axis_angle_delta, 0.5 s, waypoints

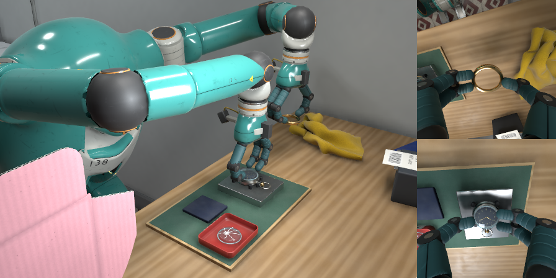R 470 95 43, -1 2 -100, -1 100 2, 33, tips 0 -27 130, 12 23 131, -12 23 131. L 459 294 104, 0 1 -100, 28 96 1, 44, tips 0 33 131, 12 -28 131, -12 -28 131. Base. Camera 870 -577 501, -54 72 -44, 79 61 2

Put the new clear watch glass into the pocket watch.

right position: 0.0 0.1 -0.4; rotation: 0.58 -0.79 0.19 0.1; gripper: 1.8; thumb: 0.0 0.3 -0.1; index: 0.0 -0.2 -0.1; middle: 0.0 -0.2 -0.1
left position: 0.0 0.0 0.0; gripper: 3.0; thumb: 0.0 -1.4 -0.5; index: 0.0 1.1 -0.5; middle: 0.0 1.1 -0.4
base: 0.0 0.0 0.0
